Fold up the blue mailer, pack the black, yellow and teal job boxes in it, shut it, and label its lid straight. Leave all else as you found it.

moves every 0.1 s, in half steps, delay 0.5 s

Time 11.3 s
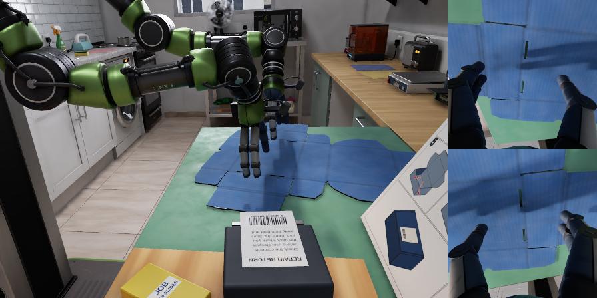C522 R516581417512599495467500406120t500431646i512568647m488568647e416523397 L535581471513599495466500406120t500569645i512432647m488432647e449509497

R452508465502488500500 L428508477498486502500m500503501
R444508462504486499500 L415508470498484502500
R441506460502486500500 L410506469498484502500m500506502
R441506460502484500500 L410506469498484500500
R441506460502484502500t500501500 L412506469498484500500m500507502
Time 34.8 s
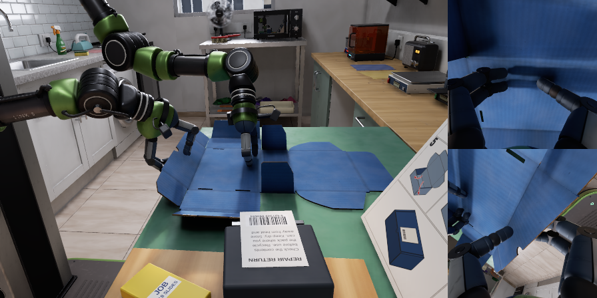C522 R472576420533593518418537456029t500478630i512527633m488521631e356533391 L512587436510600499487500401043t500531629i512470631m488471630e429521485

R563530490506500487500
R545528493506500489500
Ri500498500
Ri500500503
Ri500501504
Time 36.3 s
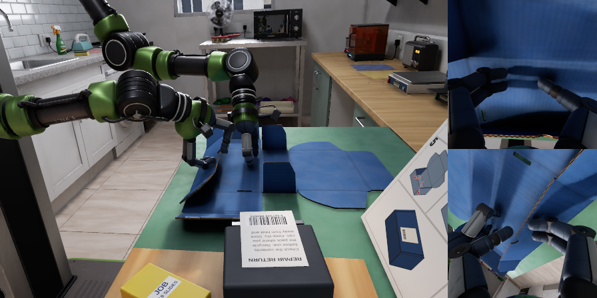C522 R492577418539590520421544458024t500478630i512517626m488521631e371535393 L512587436510599499488500401045t500532630i512470631m488470631e430521485

Ri500512509
Ri500513509 Lt500508504
hold
Ri500514509
Ri500515509
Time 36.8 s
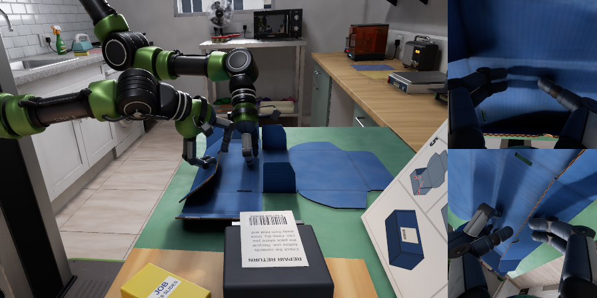C522 R492576418539590520421544457024t500478630i512518629m488521631e371535393 L512587436510599499488500401045t500532630i512470631m488470631e430521485

hold
R504516497i500516509 Lt500508504
Ri500516509
Ri500517509
Lt500507504
Ri500518510
hold
Ri500519510
hold
Ri500520509
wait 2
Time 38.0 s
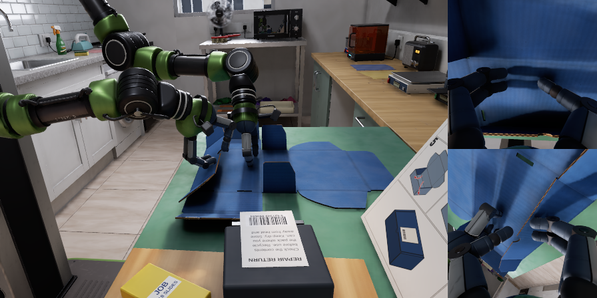C522 R493576418539590520421544457025t500478630i512519630m488521631e371535393 L512587436510599499488500401044t500532630i512470631m488470631e430521485

Ri500520509
Ri500521509
Lt500506503
hold
hold
Ri500521509
hold
hold
hold
Ri500521509
hold
hold
Lt500505504
hold
hold
hold
hold
hold
hold
hold
Lt500506504
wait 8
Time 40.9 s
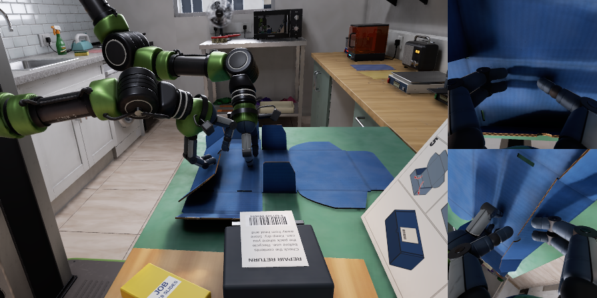C522 R493576418539590520421544457026t500478630i512521630m488521631e372535393 L512587436510599499488500401044t500531629i512470631m488470631e430521485

hold
hold
hold
hold
hold
hold
hold
Ri500520509
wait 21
Ri500519509
Lt500507504
R495516497
R475502498499498506500
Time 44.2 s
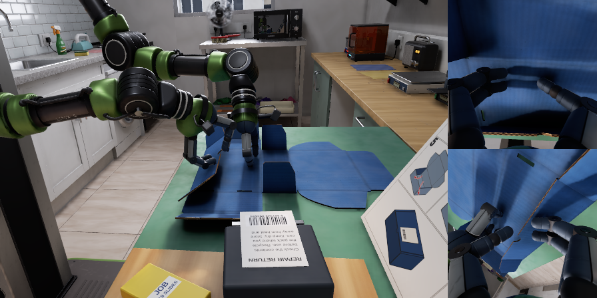C522 R493576418539590520421544457026t500478630i512521630m488521631e372535393 L512587436510599499488500401044t500531629i512470631m488470631e430521485

R451488497496498513500
R431476500493500517500
R422466504493500519500i500507502
R430450507493500517500i500501501
R447436500492500515500t500494500i500496496m500506500
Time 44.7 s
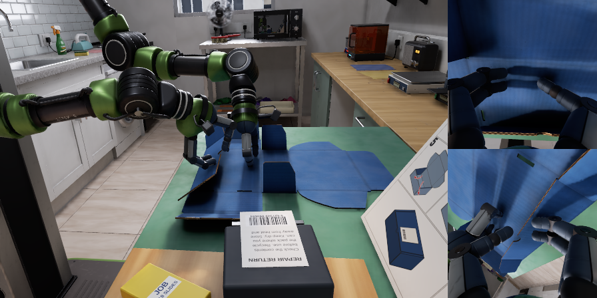C522 R493576418539590520421544457027t500478630i512522631m488521631e372535393 L512587436510599499488500401044t500531629i512470631m488470631e430521485

R462444473494500511500i500491494
R467464440493500509500i500490493 Lt500507505
R467484414495500505500i500493495
R467494402495500505500i500496497
R469496400494500503500
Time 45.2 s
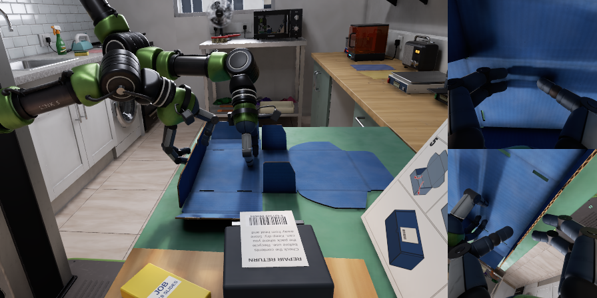C522 R479568418528595515417532455036t500477630i512538638m488522631e364534392 L512587435510600499488500401044t500531629i512470631m488470630e430521485

R469496404492500503500
R477498431 Lt500508505
R486500460
Lt500509505
Lt500509504
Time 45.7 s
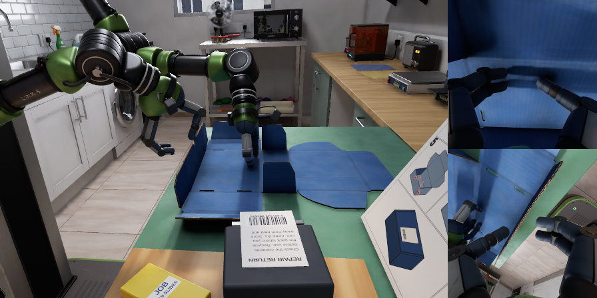C522 R473564403525596512416527454038t500472630i512528631m488527631e360534394 L512587435510600499487500401043t500530629i512470631m488470631e430521485

hold
hold
hold
hold
hold
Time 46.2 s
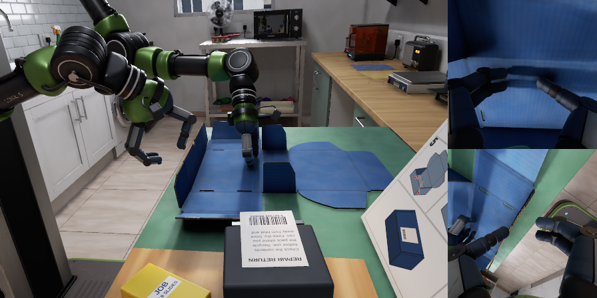C522 R469563394524597509415525453038t500472630i512527631m488527631e359534395 L512587435510600499488500401044t500531629i512470631m488470631e430521485

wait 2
R509528493500496500500
R518556485500492500500
R522582485 Lt500509504
R519588489
R511584494
R512572496t500505500i500496500m500496500 Lt500509505
R531548489i500495500m500495500
R554524484500498500500t500505500i500495500m500495500
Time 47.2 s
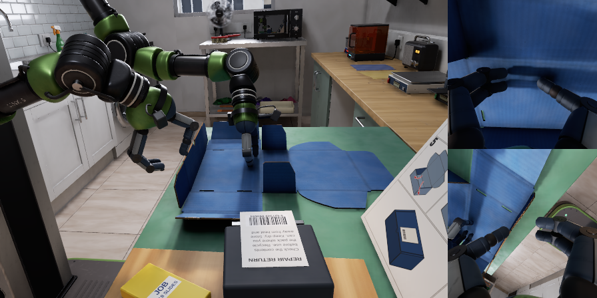C522 R471568393523597510416525451038t500472630i512527631m488527631e360534395 L512587435510600499488500401044t500531629i512470631m488470631e430521485

R571506487500488500500t500502499i500499500m500499500
R575500499500476500500t500505497i500496498m500497498
R567496514498464500500t500508496i500494498m500495498
R554496524498456500500t500506497i500495498
R541496528498452500500t500504499i500496499m500496499
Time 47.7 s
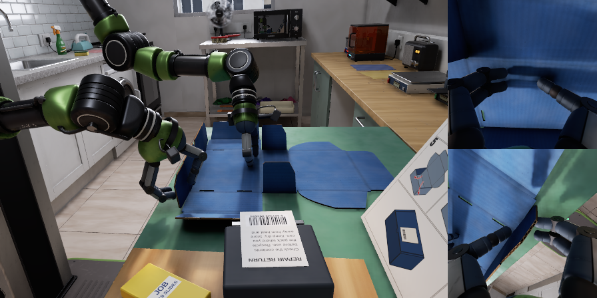C522 R475582391523597510417525450031t500476630i512524631m488523631e362534395 L512587436510600499488500401044t500531629i512470631m488470630e430521485

R529498530498450500500t500495503i500501502m500502502
R523498531498450498500i500502502m500503502
R517496534500450498500m500503502
R512496537500450500500
R508494539500450500500i500501500
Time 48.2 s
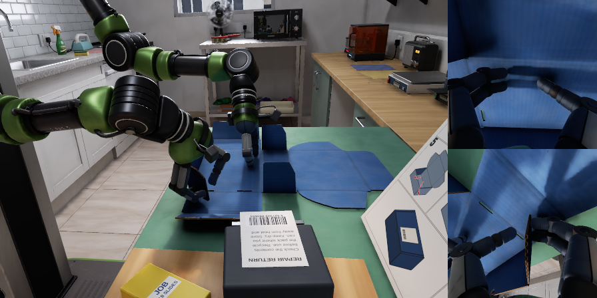C522 R488582393520597513428524435018t500483626i512519629m488519629e378534392 L512587435510600499487500401044t500531629i512470631m488470630e429521485

R503492548502450500500m500499500
R498490557502452500500
R488490565502458500500m500498499 Lt500510505
R477490572502468500500m500497499
R462496572502478500500
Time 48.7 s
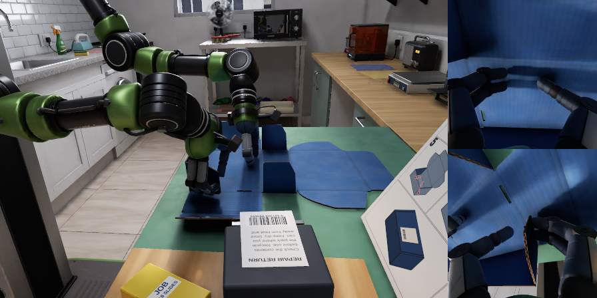C522 R492582400515597519457523413026t500478629i512520631m488523632e391533390 L512587435510600499487500401044t500531629i512470631m488470630e429521485

R454500570m500497499
R461502548m500497499
hold
Rm500498499
R502500500
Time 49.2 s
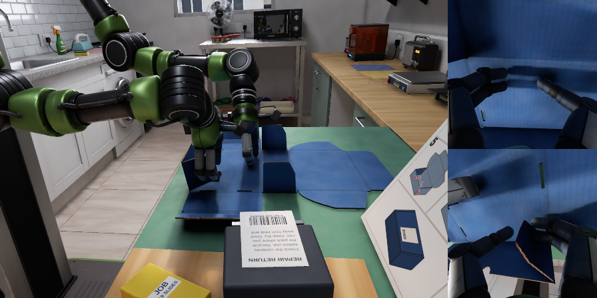C522 R489580412510597523481524405026t500478629i512521631m488522631e394532391 L512587435510600499487500401044t500531629i512470631m488470630e429521485

R515498481
R531496463
R538496444500504500500
R537492438500506500500m500501500
R525468450500508500500
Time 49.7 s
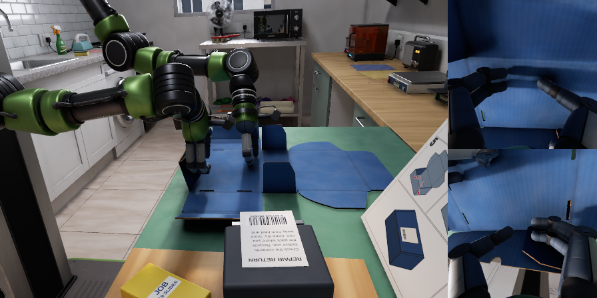C522 R484580418510597523484525404025t500478629i512521631m488520630e390533392 L512587436510600499488500401044t500531629i512470631m488470630e429521485

R514436470
R506412487m500501501
R501404496
R500428500
R500458500
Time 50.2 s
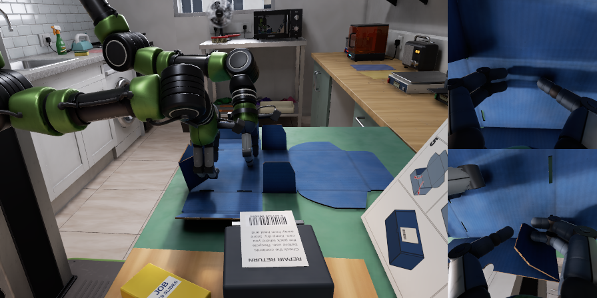C522 R490579410510597524482525405025t500478629i512521631m488520630e395532391 L512587436510600499487500401044t500531629i512470631m488470630e429521485

hold
hold
hold
hold
hold
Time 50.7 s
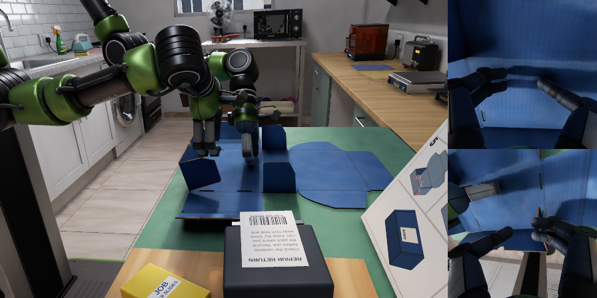C522 R491564408511597523480525405025t500478629i512521631m488521631e397531390 L512587436510600499487500401044t500531629i512470631m488470630e429521485

hold
L490504503t500513505i500497500m500497501
L490480503t500502503i500503499m500502500
L491438509t500496499i500504499m500503499
R498500500498502500500 L493400517t500487494i500508497m500508497
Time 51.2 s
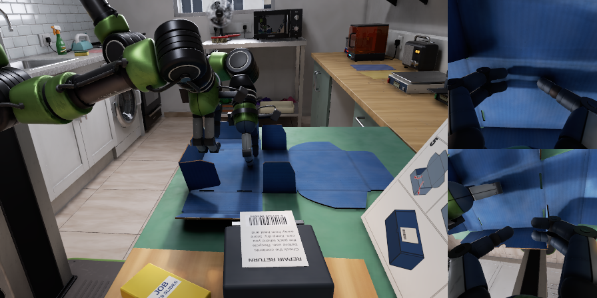C522 R491563408510597523480525405025t500478629i512521631m488521631e398531390 L512587436510600499487500401044t500531629i512470631m488470630e429521485

R499502506494512503500 L488376528502496498500t500481490i500511496m500511496
R502508512490526503500 L477386538500490500500t500484491i500512496m500512496
R506512515487536506500 L464422542494478499500t500506503i500496502m500497502
R509516517485542506500 L456456543490466500500
R511516517485544506500 L446484545488456500500
R509516517485544506500 L438494548486452498500
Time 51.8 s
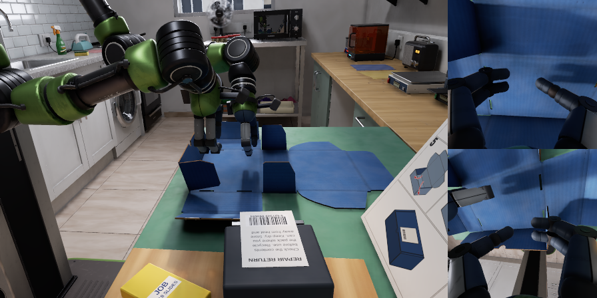C522 R491564408510597522479524405025t500478629i512521631m488521631e398531390 L511575438509600501488502401029t500522626i512477628m488476628e427523486

R509516517485544506500 L435498550486450498500
R509518517485544506500 L431498551486450498500
R511520517483544507500 L433498551486450498500
R510522515483544507500 L433500551485452496500
R510522513483544507500 L433500551485452496500
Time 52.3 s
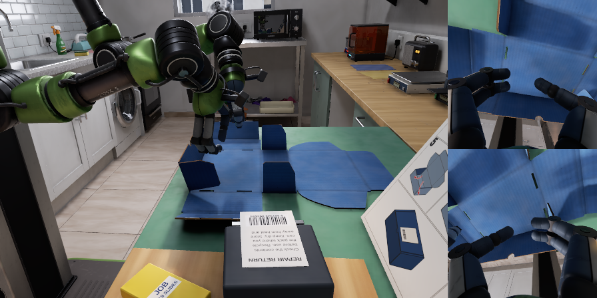C522 R493566410510599512456515411025t500478629i512521631m488521631e395532392 L504566445510599498506497400036t500527629i512474630m488474630e419527491

R508526513485544506500 L433500551485452496500
R508542511487536506500 L431498551486450498500
R510562511490528503500 L433500551486450498500
R509580507 L438506546486454498500
R507588505 L451520540488458498500
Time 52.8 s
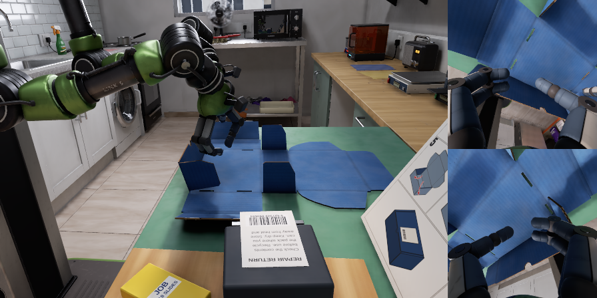C522 R495571413505600497429502430025t500478629i512521631m488521631e395532395 L490565456514599491541486410038t500528629i512473630m488473630e395534500

R504582501 L474554526491470497500
R502566500 L498586514
R502542500 L513600506
L518594501
R495526497t500496503 L516564500
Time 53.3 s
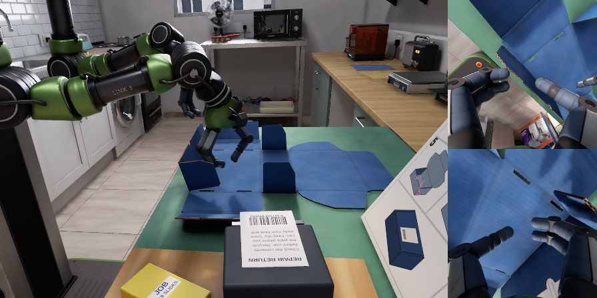C522 R497583415501600490417495444025t500478629i512521631m488521631e397531397 L478566465519597486567477430038t500528629i512473630m488473630e374534506

Rt500495505 L510536499
Rt500494505
Rt500493506
Rm500498503
Rt500492507
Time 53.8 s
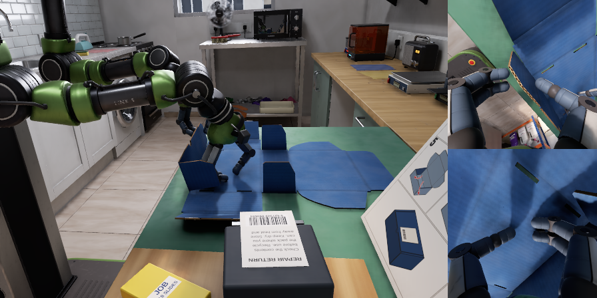C522 R498588415502600491417497444023t500481626i512521631m488522629e398531397 L479581467521597486572475435038t500528629i512473630m488473630e371533506

Rt500491507
Rt500490507m500498503
Rt500490507 L504502499
Rt500489507m500499503
Rt500488508m500499503 L506502499
R495528497
Rt500487508m500499503
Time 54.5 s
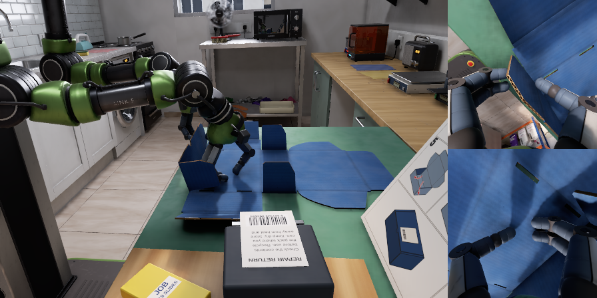C522 R498588415503600491417498444023t500481627i512521631m488521630e397531397 L480584467521597486572475435038t500528629i512473630m488473630e372534506

Rt500486508
hold
Rt500485508m500500503
L516500502t500495500i500504500m500505500
Rt500484508 L543494506
Rm500501502 L567492502500506500500i500504500
Rt500483508 L580490494500516500500i500501500m500501500
L576494480502530502500t500495498i500504499m500503499
Rt500482508m500502502 L562496470502540502500t500492496i500506498m500506498
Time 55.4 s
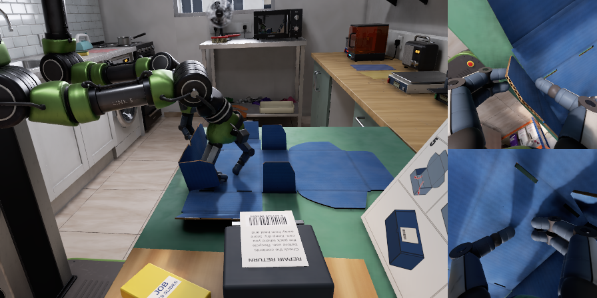C522 R498588415503600491417498444023t500480628i512521631m488520631e397531397 L480584467521597486572475435038t500528629i512473630m488473630e372534506

L548498467502546500500
Rt500481508 L535498464502548500500t500503502i500501501m500499501
L525498464502550500500
Rt500480508 L519498463500550500500m500497502
Rm500503502 L510498462500550500500t500502501
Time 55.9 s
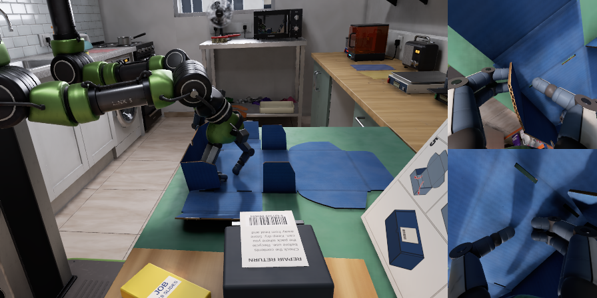C522 R498588415503600492417498444023t500480629i512521631m488520631e397531397 L491582466519597485566476429026t500521628i512477630m488479630e387535502

Rt500479508 L508496460500550500500i500499500
L501496455500550500500
L494494448498550500500m500502499
Rt500478508 L485492442498546500500
Rm500504501 L472490435498540500500m500503499
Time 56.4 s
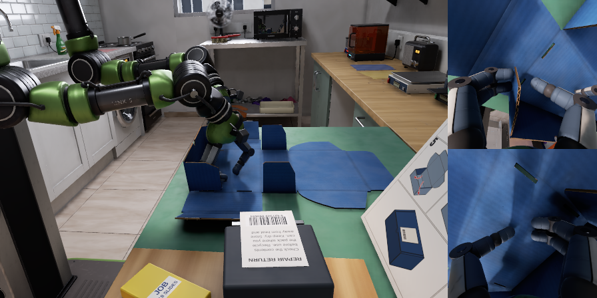C522 R498588415504600492417498444023t500480629i512521631m488520631e397531397 L497582459514597481539477411026t500522629i512480630m488478631e399534500

L460494433498528500500m500503499
Rt500477508 L448498435498516500500
L449502447m500503498
Rt500476508 L465504467
hold
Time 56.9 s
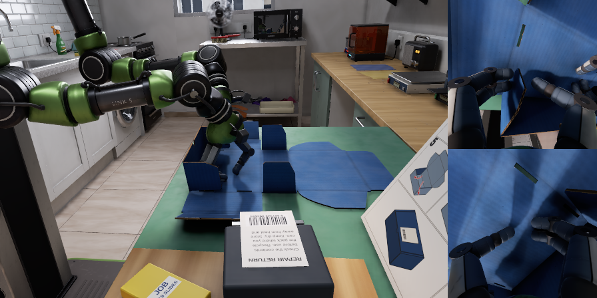C522 R498588415504600492417498444023t500480629i512521631m488520631e397531397 L496580449508597477508476403027t500522629i512479631m488477631e406532498

hold
L511502508m500501500
L532498523
L546498539
Rm500502502 L553500555500496502500m500499501
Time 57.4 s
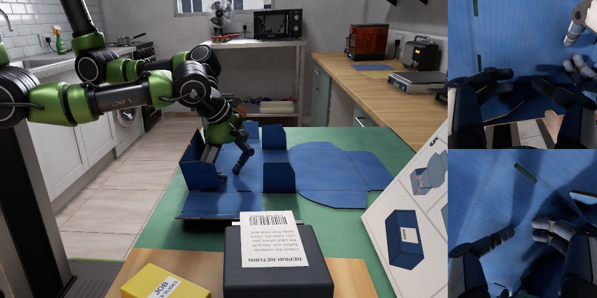C522 R498588415504600492417499444025t500479629i512521631m488522631e396531397 L487580439506597476498476403026t500522629i512479631m488480630e402533497

Rt500476508 L544486552500494502500
L530458536
L517428518500496500500m500499500
L507412505m500499500
Rm500501502 L481424495
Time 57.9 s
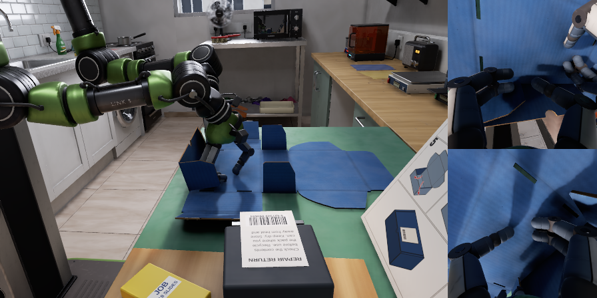C522 R498588415504600492417499444025t500479629i512521631m488522630e396531397 L490579442506597475498475403025t500522629i512479631m488481630e406532497

L440454481
L400486467
Rt500477507 L376504458
L379526460
Rt500478507 L400556469
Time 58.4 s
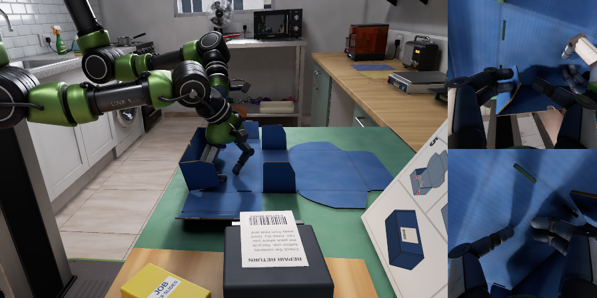C522 R498588415504600492417499444025t500479629i512521631m488521631e396531397 L495569448506597475501475403026t500522629i512479631m488479631e408531497

L440566479
L488552486
Rt500480508m500503501 L527528492
L550510494
L538496496
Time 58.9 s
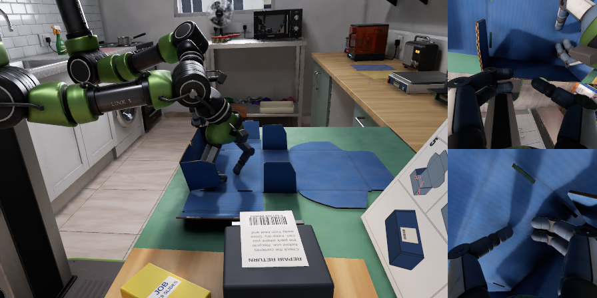C522 R498588415504600492417499444026t500477629i512521631m488520631e396531397 L475567442506597476501476403026t500522629i512479630m488479631e391534501

Rt500481508 L508482499
L486464502
L484446502
L492446501
Rt500481508 L498462500
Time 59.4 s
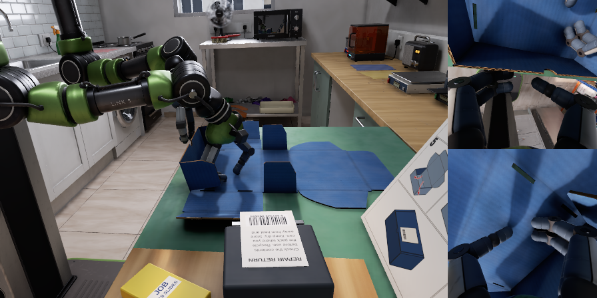C522 R498588415504600492417499444026t500477629i512521631m488521631e396531397 L474574439506597475501475403026t500522629i512479630m488479631e392534500

hold
hold
hold
Rt500482508
hold
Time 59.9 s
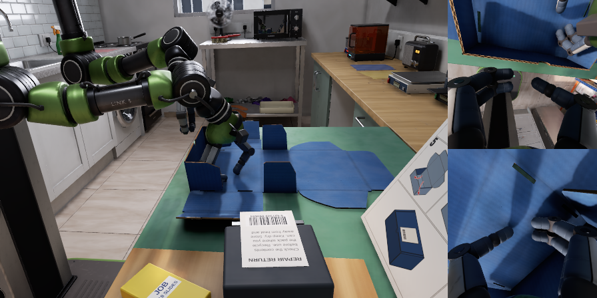C522 R498588415504600492417499444026t500478629i512521631m488521631e396531397 L472566439506597475501475403026t500522629i512479630m488479631e391534500

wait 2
L506504501
hold
Rt500482508
Rm500501501
hold
Rt500483508
hold
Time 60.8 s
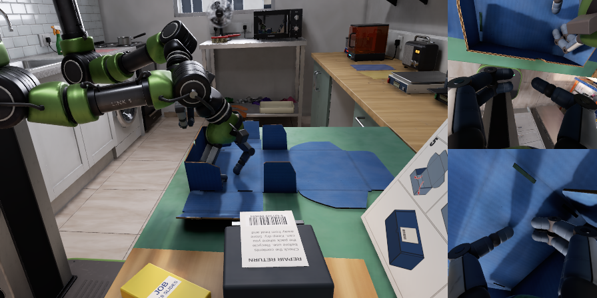C522 R498588415504600492417499444026t500478629i512521631m488522631e396531397 L472564439506597475501475403026t500522629i512479630m488479631e391534500

L509500503
Rm500500501 L536492523
L568480546
L593472565
L606470573
L612474572502500500500
L619480563504502497500
L624494542513504494500
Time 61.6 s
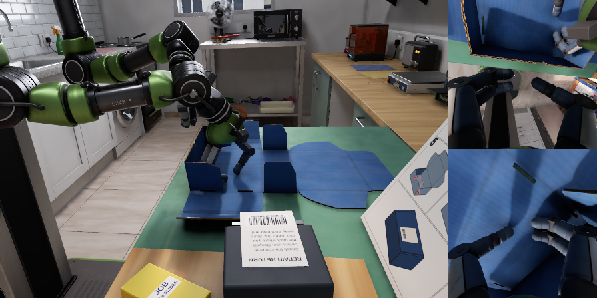C522 R498588415504600492417499444026t500478629i512521631m488522631e397531397 L475564441506597475501475403026t500522629i512479630m488479631e392534500

Rm500499501 L628510519521508491500
Rt500483508 L632522500526510488500
L632530490528510486500
Rt500484508 L625536485528510484500
Rm500499502 L617542486528510484500
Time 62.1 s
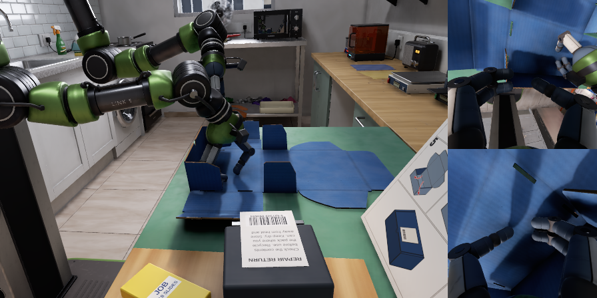C522 R498588415504600492417499444026t500478629i512521631m488522631e396531397 L498559455507597477500477403026t500522629i512479630m488479631e412530498

L593558488520508487500
L571572491
L546578495
L528572498
Rm500499501 L514550500
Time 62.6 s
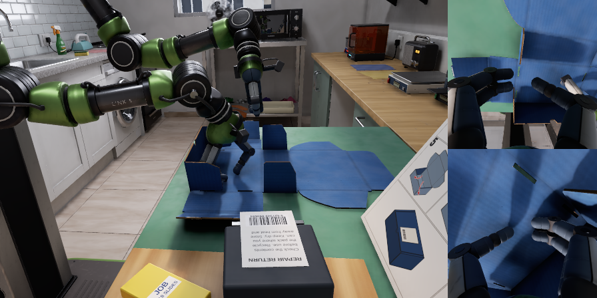C522 R498588415504600492417499444025t500479629i512521631m488521631e396531397 L520563454513599492493493400026t500522629i512479630m488479631e429523494

L506528499
hold
hold
hold
hold
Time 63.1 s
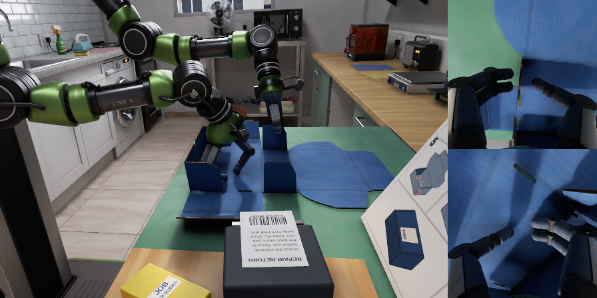C522 R498588415504600492417498444025t500479629i512521631m488521631e397531397 L532577453517599498490500400026t500522629i512479630m488479631e441515490

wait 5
Lt500495500i500505500m500505500
hold
Li500505500m500505500
Lt500495500i500505500m500505500
Lt500495500i500505500m500505500
Lt500495500i500505500m500505500
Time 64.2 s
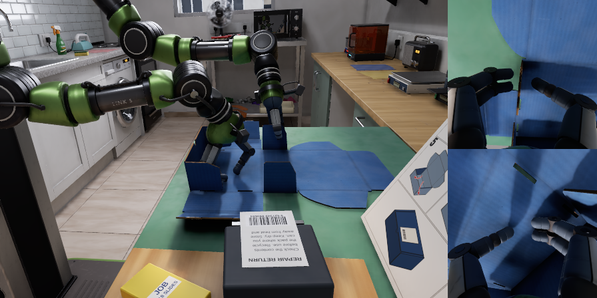C522 R498588415504600492417498444025t500479629i512521631m488521631e397531397 L532578453518598498490500400026t500522629i512479630m488479631e441515490

Lt500495500i500505500m500505500
Lt500495500i500505500m500505500
Lt500495500i500505500m500505500
Lt500495500i500505500m500505500
Rm500498500 L494500499506498499500t500498499i500502499m500502499
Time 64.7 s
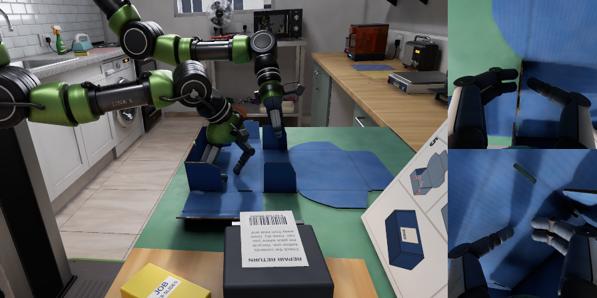C522 R498588415504600492417498444025t500479629i512521631m488521631e397531397 L532578453518598498490500400010t500514629i512487630m488487631e441515490

L483496494516494496500t500492493i500506495m500506495
L471492492523490492500t500486488i500511492m500511492
L462488490527488490500t500485488i500512493m500512492
Rm500500501 L456490490524486484500m500513492
L450492491517484479500t500486490
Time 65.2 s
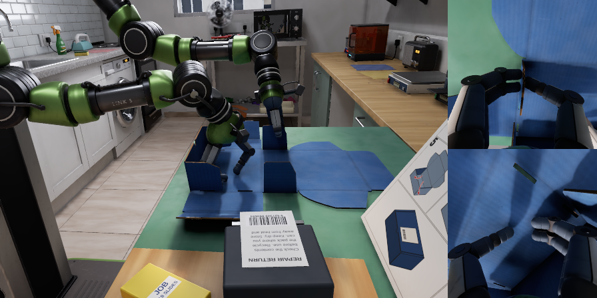C522 R498588415504600492417498444025t500479629i512521631m488521631e397531397 L532578453518598498490500400000t500509630i512492631m488492631e441515490

Rt500482509 L448496494510484474500
L445502496504482473500m500513491
Rm500501501 L445508496500482472500
Rt500481508 L447514498496480472500
L447518498492480475500
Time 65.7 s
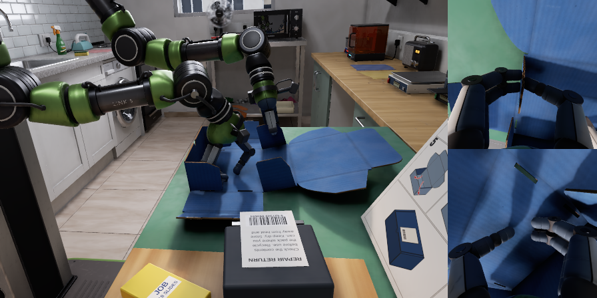C522 R498588415504600492417499444023t500480628i512521631m488520630e397531397 L528576452524596514498515401000t500507628i512493629m488492631e431521488

L449524498487482478500
Rm500502501 L452528501483492482500t500487491m500514489
Rt500481508 L456532505480504485500
L465530507482510491500
Rm500503501
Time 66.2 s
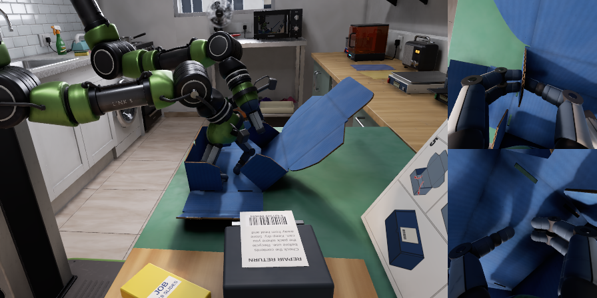C522 R498588415504600492417499444024t500480628i512521631m488520630e397531397 L519575452541589519513515402000t500507627i512492629m488492631e413529491

Rt500481508
L494510499
Rt500480508
hold
Rm500503501
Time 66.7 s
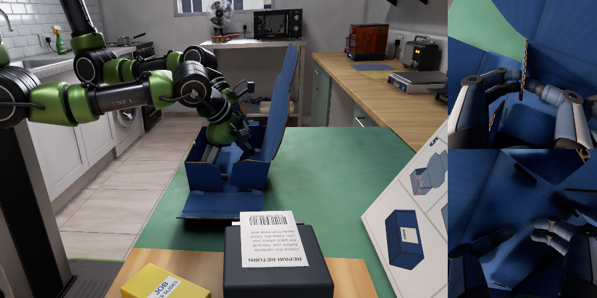C522 R498588415504600492417499444024t500479628i512521631m488520630e397531397 L512578453551585511517503401000t500507627i512492629m488492631e400533496

L496510499498502498500t500488492m500515488
L494512499497502492500
R495518497t500478508i500501500m500504502 L492514499499500490500
R495496497
R493460497t500470506i500509500m500512501
R492420499t500470504m500510500
